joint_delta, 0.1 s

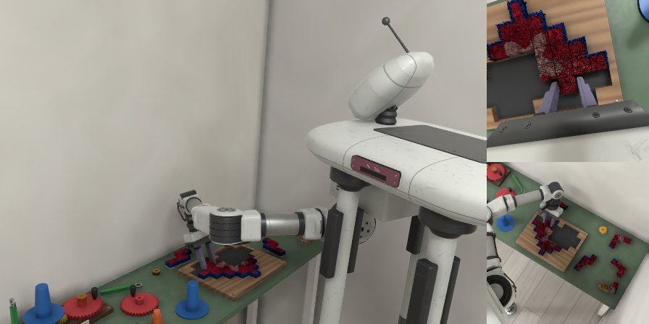R joints -78 91 101 91 75 99 144, 617 262 25, -38 -17 -91, -40 92 0, 35. Torso joints 615. Base. Camera -638 884 814, 83 -48 -29, -49 -87 6

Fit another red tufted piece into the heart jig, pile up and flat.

R497503494502494503502500 B500500500
